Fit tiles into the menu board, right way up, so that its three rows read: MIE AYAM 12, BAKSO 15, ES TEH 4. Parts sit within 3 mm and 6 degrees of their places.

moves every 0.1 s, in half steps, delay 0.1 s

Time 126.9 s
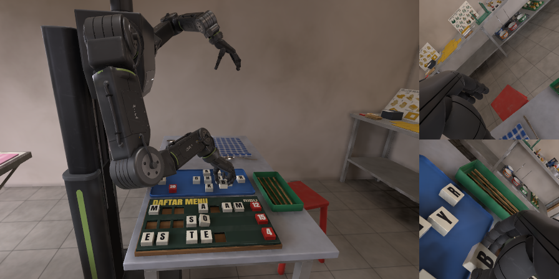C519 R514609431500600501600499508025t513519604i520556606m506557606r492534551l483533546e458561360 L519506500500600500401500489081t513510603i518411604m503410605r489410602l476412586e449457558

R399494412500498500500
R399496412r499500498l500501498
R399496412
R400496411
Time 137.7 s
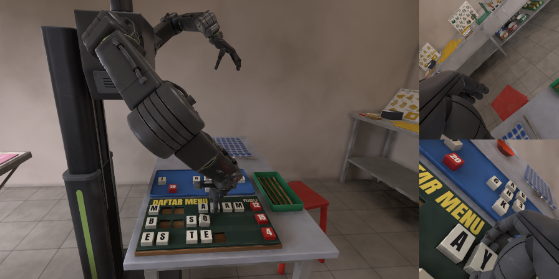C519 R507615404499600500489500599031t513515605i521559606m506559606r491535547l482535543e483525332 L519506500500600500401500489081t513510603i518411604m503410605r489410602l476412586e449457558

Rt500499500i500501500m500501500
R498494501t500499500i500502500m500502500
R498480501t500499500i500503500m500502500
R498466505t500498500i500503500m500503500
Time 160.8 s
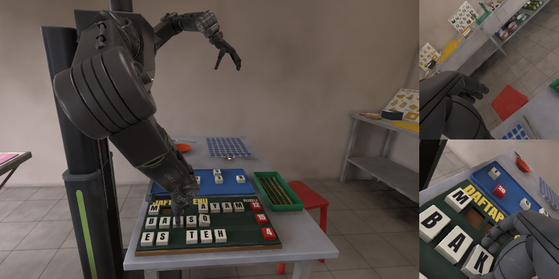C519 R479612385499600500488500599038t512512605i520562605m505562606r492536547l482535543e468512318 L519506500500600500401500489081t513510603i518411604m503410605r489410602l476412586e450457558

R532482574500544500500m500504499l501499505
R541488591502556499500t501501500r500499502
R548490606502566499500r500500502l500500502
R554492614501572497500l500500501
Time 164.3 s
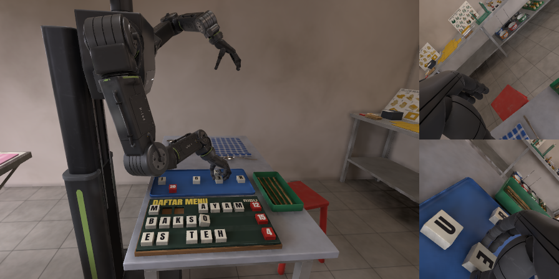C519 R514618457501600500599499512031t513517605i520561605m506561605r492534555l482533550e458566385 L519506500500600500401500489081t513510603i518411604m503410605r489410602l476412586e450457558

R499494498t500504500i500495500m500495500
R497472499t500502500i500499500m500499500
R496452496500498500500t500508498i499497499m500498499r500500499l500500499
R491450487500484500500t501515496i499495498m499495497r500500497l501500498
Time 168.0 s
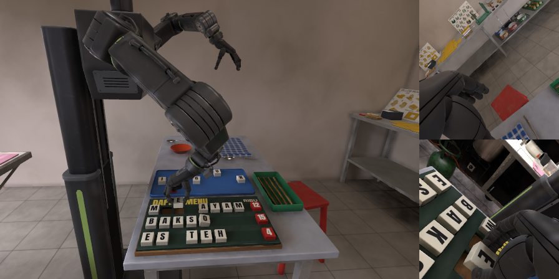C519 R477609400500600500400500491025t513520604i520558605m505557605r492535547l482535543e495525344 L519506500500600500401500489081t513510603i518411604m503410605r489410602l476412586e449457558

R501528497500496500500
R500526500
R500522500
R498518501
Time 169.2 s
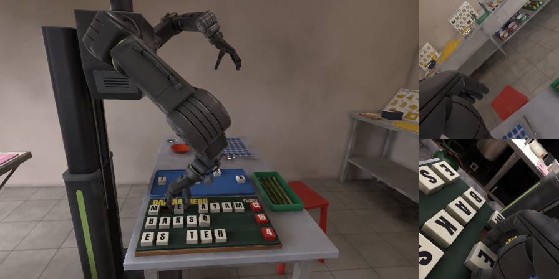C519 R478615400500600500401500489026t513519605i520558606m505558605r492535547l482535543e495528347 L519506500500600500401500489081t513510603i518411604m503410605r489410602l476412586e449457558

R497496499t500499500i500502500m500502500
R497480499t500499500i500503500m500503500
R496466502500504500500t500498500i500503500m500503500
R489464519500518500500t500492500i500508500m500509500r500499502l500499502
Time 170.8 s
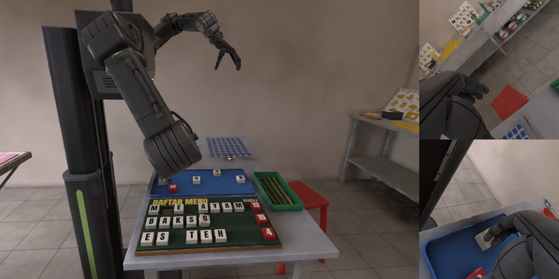C519 R459610439500600499452501588051t513508605i520571606m505571605r492534556l482533550e482544349 L519506500500600500401500489081t513510603i518411604m503410605r489410602l476412586e449457558

R463516574502566499500
R475512548502544499500
R487506524501524497500
R495502507501510497500
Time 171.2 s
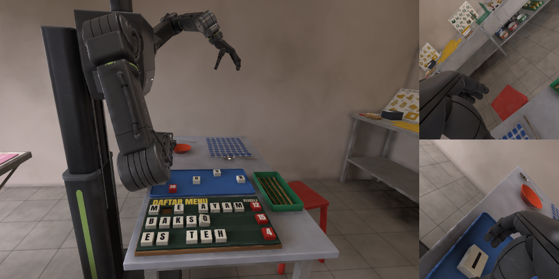C519 R453612451499600500484500599051t513508605i520571606m505571605r492534556l482533550e466556355 L519506500500600500401500489081t513510603i518411604m503410605r489410602l476412586e450457558

hold
R497500499
hold
R498508501t500505500i500495500m500495500
R498522501
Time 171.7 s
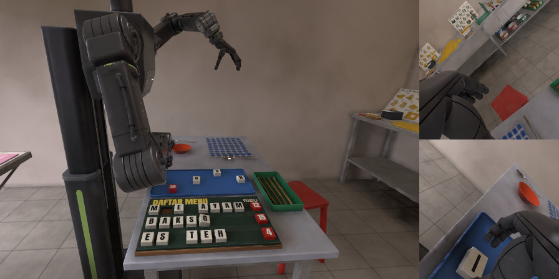C519 R453612451500600500487500599051t513508605i520571606m505571605r492534556l482533550e464557355 L519506500500600500401500489081t513510603i518411604m503410605r489410602l476412586e450457558

R498530501m500495500
R498532501t500504500i500495500m500495500
R497524499t500504500i500495500m500495500
R497514499t499504500i500495500m500495500
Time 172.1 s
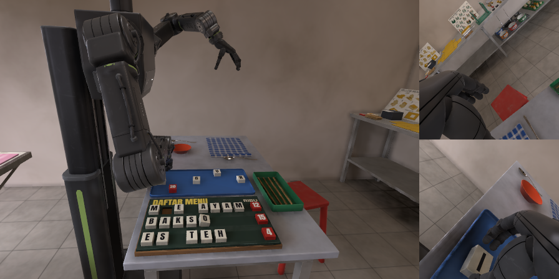C519 R453616452500600500487500599040t513513605i520565606m505564605r492534556l482533550e463558356 L519506500500600500401500489081t513510603i518411604m503410605r489410602l476412586e450457558

R499506498t499504500i500494500m500495500
Rt500499500i500494500m500499500
R499488498t501504499i500498499m500498499
R499462498t501511498i500497499m500496498r500500498l500500498
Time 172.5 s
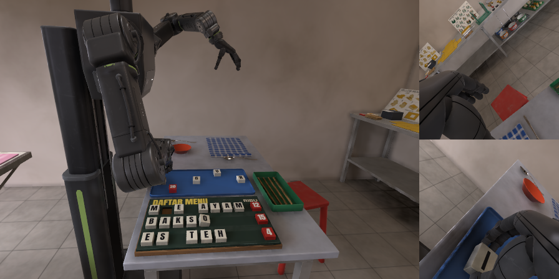C519 R453618452500600500487500599034t512514605i520560606m505561606r492534556l482533550e463558356 L519506500500600500401500489081t513510603i518411604m503410605r489410602l476412586e450457558

R502448486t502518497i499495499m500493498l501500498
R509452464t501516497i499493499r500500497
R516466437t501516497i499492498m500492498l501501498
R525476410i499491498r500500498
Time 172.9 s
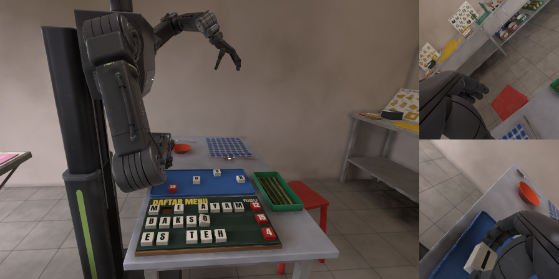C519 R453611450500600500487500599032t513517604i520561606m505561605r492534553l482533548e464556354 L519506500500600500401500489081t513510603i518411604m503410605r489410602l476412586e450457558

R529482392501502502500r500500498l500500498
R531486382
R532490379500504500500r500500498l500500498
R530494380
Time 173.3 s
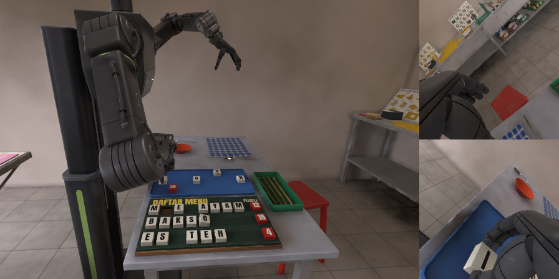C519 R458608434500600501488499599031t513516605i520560605m506560605r492534551l482533546e465546339 L519506500500600500401500489081t513510603i518411604m503410605r489410602l476412586e450457558

R531496382r500500498l500501498
R531500382500502500500
R530504389
R527510402500504500500r500501499l500501499
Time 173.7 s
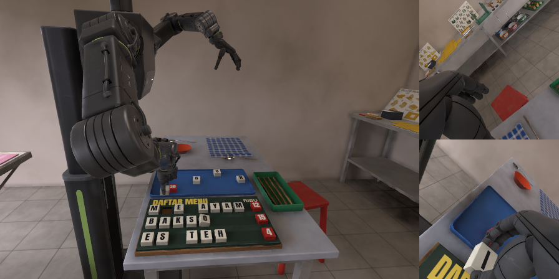C519 R464607414500600501489499599031t513516605i520560605m506560605r492534549l482534544e464530325 L519506500500600500401500489081t513510603i518411604m503410605r489410602l476412586e450457558

R521510425
hold
R504502480
R500500496r499501499
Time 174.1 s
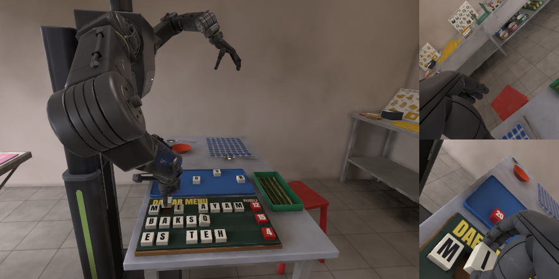C519 R468609400500600501491499600031t513516605i520560605m506560605r492535548l482535543e464520319 L519506500500600500401500489081t513510603i518411604m503410605r489410602l476412586e450457558

hold
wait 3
R496500502
hold
hold
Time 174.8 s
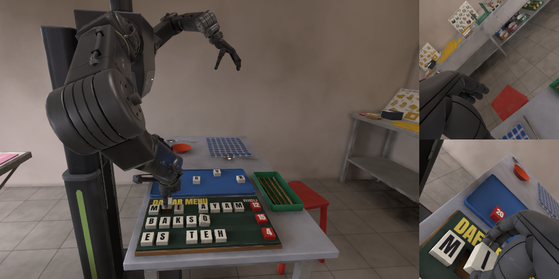C519 R468609400500600501491499600031t513516605i520560605m506560605r491535547l482535543e464519319 L519506500500600500401500489081t513510603i518411604m503410605r489410602l476412586e450457558

hold
R496510500
R495522498
R495526498
R497524499
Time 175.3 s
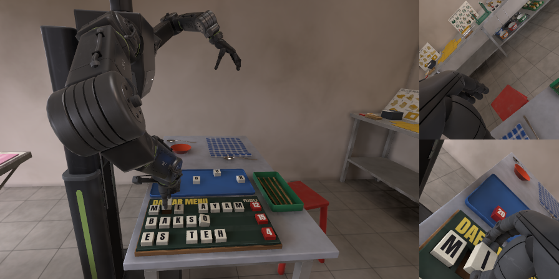C519 R468610400500600501491499600031t513516605i520560605m506560605r491535547l482535543e464520320 L519506500500600500401500489081t513510603i518411604m503410605r489410602l476412586e450457558

R498520501
R498518501
hold
hold
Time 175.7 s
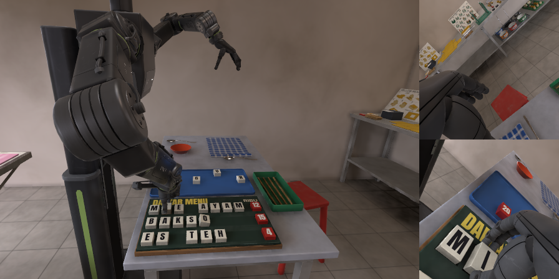C519 R467614400500600501491499600031t513516605i520560605m506560605r491535547l482535543e464523321 L519506500500600500401500489081t513510603i518411604m503410605r489410602l476412586e450457558

hold
hold
R498500501500502500500t500508499i500496499m500496499
Rt499500500i500499500m500499500
R498498501t500499500i500501500m500501500
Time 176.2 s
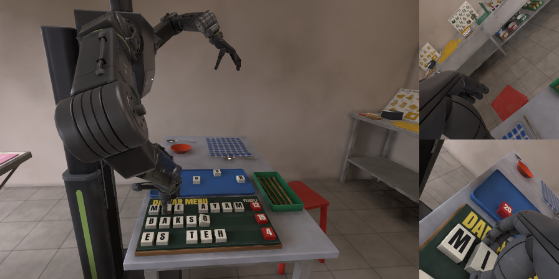C519 R467615400500600501491499600032t513516605i520560605m506560605r491535547l482535543e464523321 L519506500500600500401500489081t513510603i518411604m503410605r489410602l476412586e450457558

R499494498t500499500i500502500m500502500
R499472498t500499500i500503500m500503500
R499448494t500498500i500503500m500503500
R508430467500508500500t500493500i500508500m500508500r500500502l500499503
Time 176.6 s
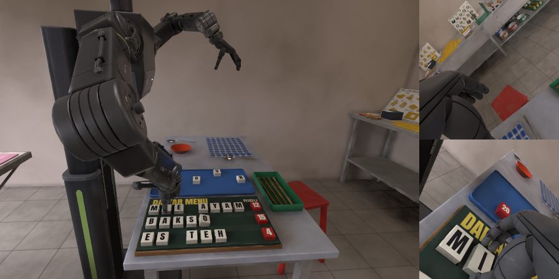C519 R468613400500600501491499600037t513514605i520563606m506563606r491535547l482535543e464522321 L519506500500600500401500489081t513510603i518411604m503410605r489410602l476412586e450457558

R519424435500516500500t500495500r500499503
R529424410500524500500r501498504l501498505
R531424400500526500500r500499505l500499503
R534422396500528500500l500500502
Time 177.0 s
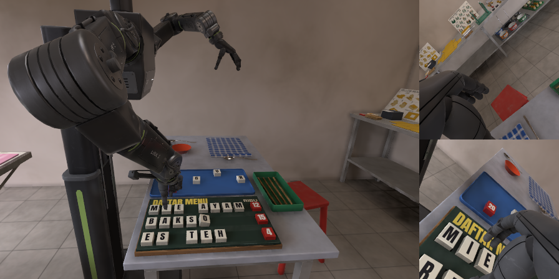C519 R471600389500600501500499600049t513509605i520570606m506570606r492534551l482533547e459509315 L519506500500600500401500489081t513510603i518411604m503410605r489410602l476412586e450457558

R533422395500528500500r500501503l500500501
R533422395499528498500r500500502l501500501
R533422395499528498500
R535420396499528498500l500500501e407424506
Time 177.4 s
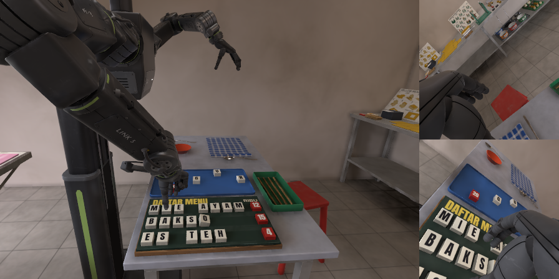C519 R477588372500600500516500599050t513508605i520570606m506570606r492534555l482533549e448490311 L519506500500600500401500489081t513510603i518411604m503410605r489410602l476412586e450457558

R533420395500528500500l500500501e405436511
R533420395500528500500
R533422395500526500500
R533420395500526500500
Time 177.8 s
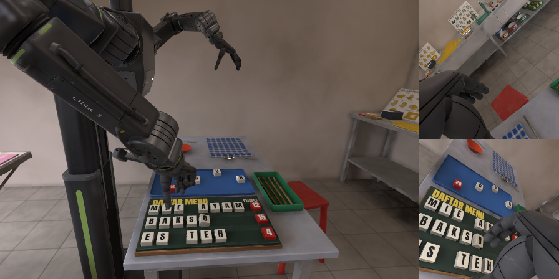C519 R482575355499600500531500595050t513508605i520570606m506570606r492534555l482533550e433478312 L519506500500600500401500489081t513510603i518411604m503410605r489410602l476412586e450457558

R533420395500528500500
R533420395500528500500
R533420395499528498500
R533420395499528498500
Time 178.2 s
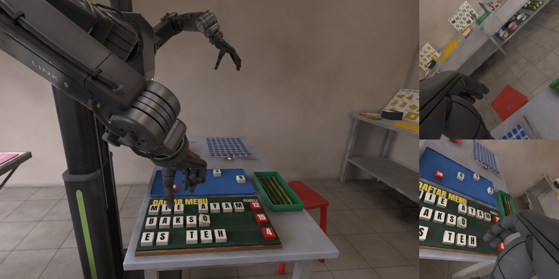C519 R488562338499600500545500589050t513508605i520570606m506570606r492534555l482533550e423473315 L519506500500600500401500489081t513510603i518411604m503410605r489410602l476412586e450457558

R531424400500526500500
R522446427500520500500
R510470462
hold
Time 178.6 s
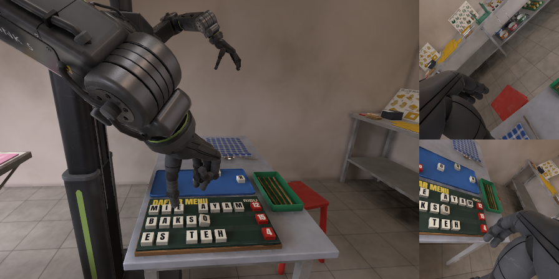C519 R493551323499600500556500583050t513508605i520570606m506570606r492534555l482533550e419472316 L519506499500600500401500489081t513510603i518411604m503410605r489410602l476412586e450457558

hold
hold
hold
R500514518499492498500
R503528538497486499500
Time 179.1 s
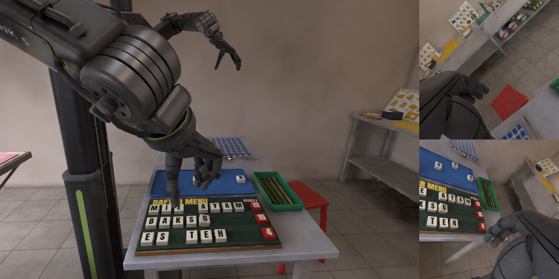C519 R493550322499600500557500582050t513508605i520570606m506570606r492534555l482533550e419472316 L519506499500600500401500489081t513510603i518411604m503410605r489410602l476412586e450457558

R505548564496478500500
R507562581496472502500
R508570592496468502500
R508574594496466500500
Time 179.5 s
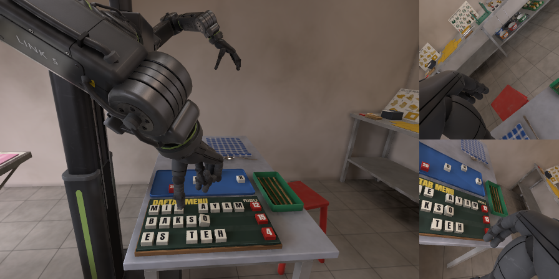C519 R494557331499600498548502588050t513508605i520570606m506570606r492534555l482533550e424474314 L519506499500600500401500489081t513510603i518411604m503410605r489410602l476412586e450457558

R507578597496466500500
R507582597496466500500
R507586597496466500500
R507590595496466500500
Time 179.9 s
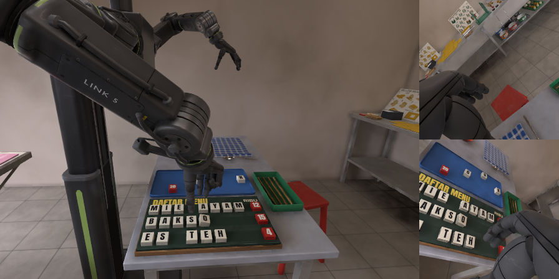C519 R496570346499600495530505595050t513508605i520570606m506570606r492534555l482533550e436480311 L519506499500600500401500489081t513510603i518411604m503410605r489410602l476412586e450457558

R507594595496466500500
R507596597496466500500
R507598597496468500500
R507600595496468500500
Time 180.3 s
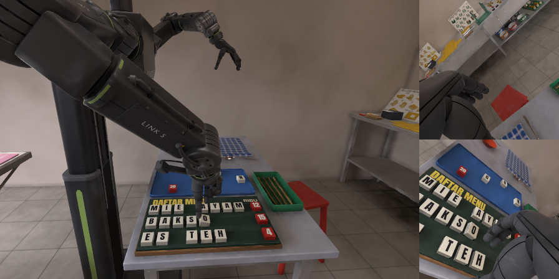C519 R498586361500600493511507599050t513508605i520570606m506570606r492534555l482533550e451492311 L519506499500600500401500489081t513510603i518411604m503410605r489410602l476412586e450457558

R507592586496470500500
R507576572496474500500
R503548547
R499524525
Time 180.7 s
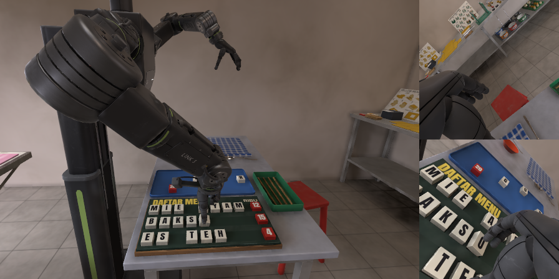C519 R499602376501600490494510599050t513508605i520570606m506570606r492534555l482533550e465508316 L519506500500600500401500489081t513510603i518411604m503410605r489410602l476412586e450457558

hold
hold
hold
hold
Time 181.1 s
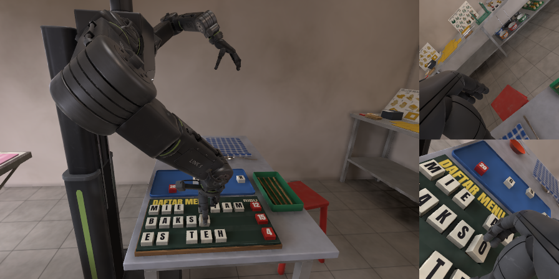C519 R499605379501599490490511599050t513508605i520570606m506570606r492534555l482533550e467511318 L519506500500600500401500489081t513510603i518411604m503410605r489410602l476412586e449457558

hold
hold
R500498500
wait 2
R499512498
R499524498
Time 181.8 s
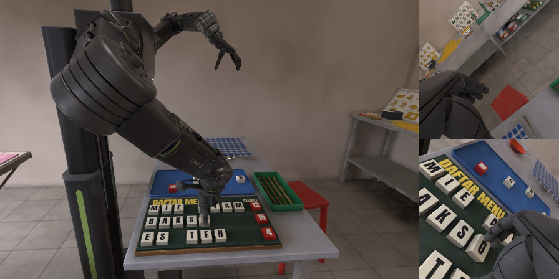C519 R499605379501599490491510599050t513508605i520570606m506570606r492534555l482533550e468511318 L519506500500600500401500489081t513510603i518411604m503410605r489410602l476412586e450457558

R499528498
R500524500
R501518502
R501514502
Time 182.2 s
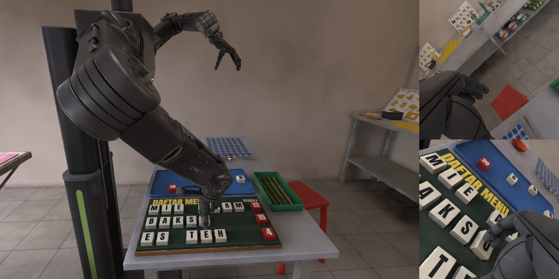C519 R500609379501599490490510599050t513508605i520570606m506570606r492534555l482533550e468513319 L519506500500600500401500489081t513510603i518411604m503410605r489410602l476412586e450457558

R500510500
R500508500
R498506501
R498504501
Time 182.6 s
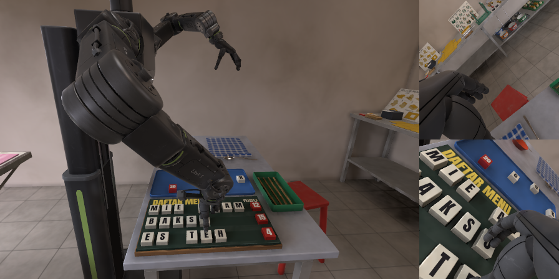C519 R500611379501599490491510599050t513508605i520570606m506570606r492534555l482533550e469515319 L519506500500600500401500489081t513510603i518411604m503410605r489410602l476412586e450457558

hold
R497496499
R497474499m499500500
R496452500
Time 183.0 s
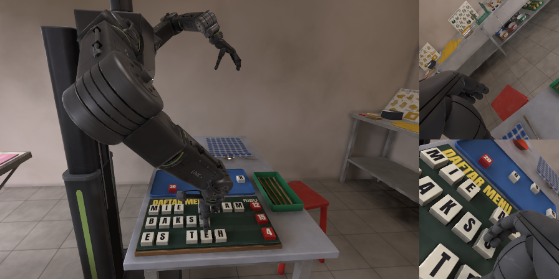C519 R500611379501599490491510599050t513508605i520570606m506570606r492534555l482533550e469515320 L519506500500600500401500489081t513510603i518411604m503410605r489410602l476412586e450457558

R496454502
R496470502
R498488501
hold
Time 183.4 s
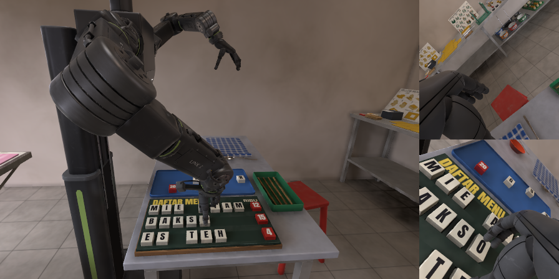C519 R499605379501599490491511599050t513508605i520570606m505570606r492534555l482533550e467511318 L519506500500600500401500489081t513510603i518411604m503410605r489410602l476412586e450457558

hold
hold
R498474501
R503446496
R521422479503500501500
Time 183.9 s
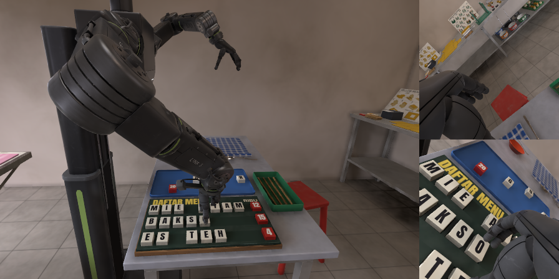C519 R500603379501599490490510599050t513508605i520570606m505570606r492534555l482533550e467511317 L519506500500600500401500489081t513510603i518411604m503410605r489410602l476412586e450457558

R539410456505500502500
R556406441
R564404435507500501500
R567404432507500501500
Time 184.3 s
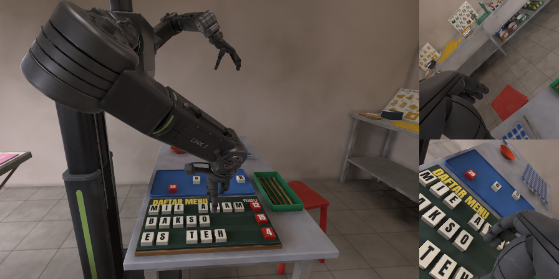C519 R506588372501600492490508599050t513508605i520570606m505570606r492534555l482533550e463503314 L519506500500600500401500489081t513510603i518411604m503410605r489410602l476412586e450457558

R565402432507500501500
R565402432507500501500
R565402432
R567402432505500502500
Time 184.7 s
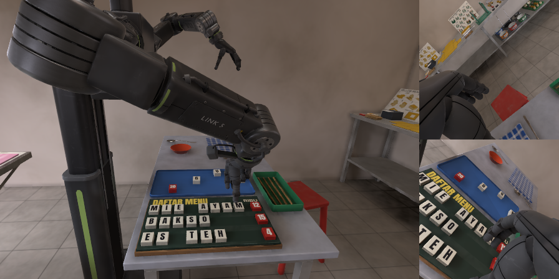C519 R517573361500600496490504599050t513508605i520570606m505570606r492534555l482533550e461498313 L519506500500600500401500489081t513510603i518411604m503410605r489410602l476412586e450457558

R567404432505500502500
R565404432507500501500
R560408437
R543434456504500500500
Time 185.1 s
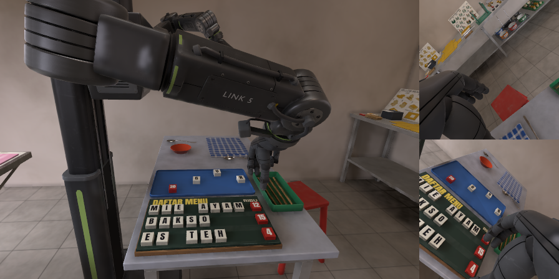C519 R529557350499600499490501600050t513508605i520570606m505570606r492534555l482533550e463497314 L519506499500600500401500489081t513510603i518411604m503410605r489410602l476412586e450457558

R522462476
hold
hold
hold
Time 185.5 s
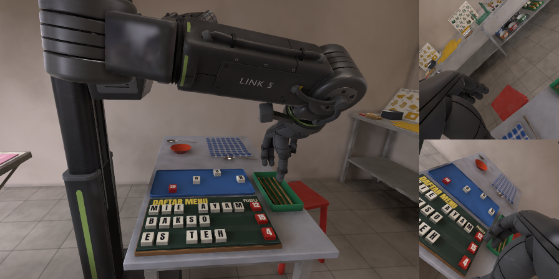C519 R533550345499600501490499600050t513508605i520570606m505570606r492534555l482533550e466497315 L519506499500600500401500489081t513510603i518411604m503410605r489410602l476412586e449457558

hold
hold
R499500503
hold
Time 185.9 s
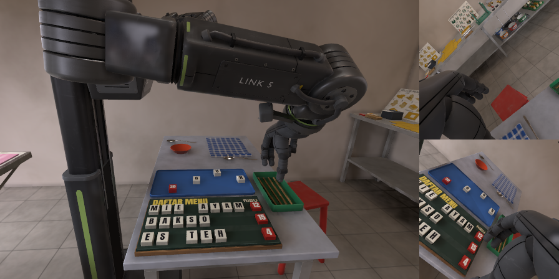C519 R533550345499600501490499600050t513508605i520570606m505570606r492534555l482533550e466497315 L519506499500600500401500489081t513510603i518411604m503410605r489410602l476412586e449457558

hold
hold
hold
hold
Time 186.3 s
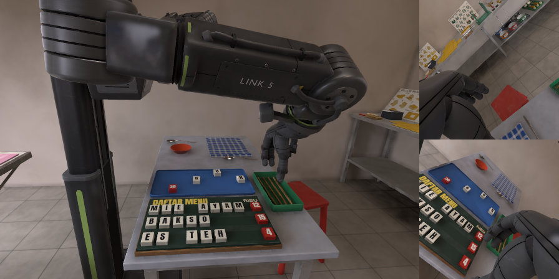C519 R533551345499600501490499600050t513508605i520570606m505570606r492534555l482533550e466497315 L519506499500600500401500489081t513510603i518411604m503410605r489410602l476412586e449457558

done
